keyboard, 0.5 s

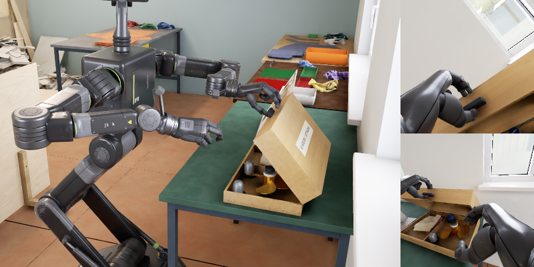R 28 515 1305, 39 68 62, 92 -26 -29, 60, tips 15 9 124, 24 84 125, 6 84 125, -10 40 66, -21 39 59. L 259 478 1498, 69 69 -24, -65 73 22, 33, tips 15 -21 124, 24 -69 125, 6 -70 125, -10 -40 66, -21 -39 60. Base. Camera 1556, 1 36 93, 100 -2 0

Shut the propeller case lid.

R> x1 L> a10 f7 w3 k1 l4 z12 thumb 0 6 0 index 0 -5 0 middle 0 -5 0
